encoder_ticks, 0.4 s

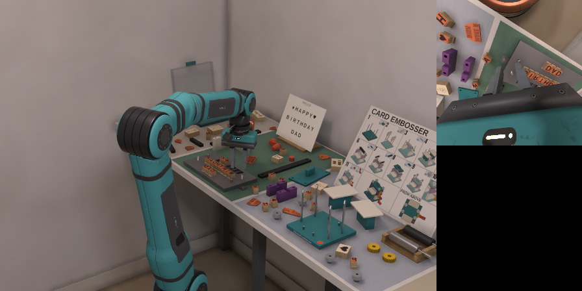R joints -6 -19 124 1 75 -13, 447 42 893, 0 1 -100, -32 95 1, 27. Camera -1311 -1061 1904, 75 51 -41, 56 -83 0
1980,1828,3463,2055,2900,1898,27

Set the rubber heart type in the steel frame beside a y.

2205,1808,3484,2048,2901,2145,27
